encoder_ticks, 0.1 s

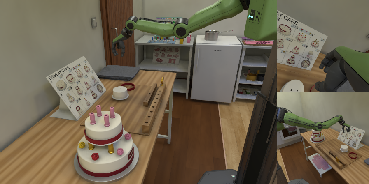R joints 53 25 45 -66 24, 690 -468 315, 0 -1 -100, 76 -65 0, 34, tips 15 22 124, 24 72 125, 7 71 125, -10 40 66. Torso joints 904. Base. Camera 667 836 676, -6 -90 -44, -100 8 -3
2652,2336,2562,1292,2324,34,15,22,124,24,72,125,7,71,125,-10,40,66,904,0,0,2048

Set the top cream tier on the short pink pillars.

2653,2336,2562,1292,2324,34,16,23,124,24,72,125,7,71,125,-10,41,65,878,0,0,2048
